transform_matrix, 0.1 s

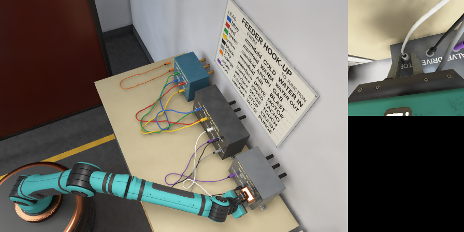R 876 -772 61, 75 -17 -64, 22 98 0, 26. Camera 373 -826 1352, 34 40 -85, 79 -62 3
matrix: -0.620 0.221 0.752 0.876 0.139 0.975 -0.172 -0.772 -0.772 -0.003 -0.636 0.061; gripper: 0.026

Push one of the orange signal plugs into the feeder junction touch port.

matrix: -0.621 0.219 0.752 0.868 0.138 0.976 -0.170 -0.771 -0.771 -0.002 -0.636 0.063
